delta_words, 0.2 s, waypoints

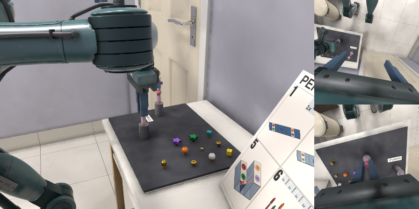R -48 348 699, 0 100 0, -35 0 94, 15. L -169 80 894, 0 100 0, -32 0 95, 110. Base. Camera 1210, -1 43 90, 100 3 0

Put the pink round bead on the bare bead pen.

R right 0 open 12 B500500500
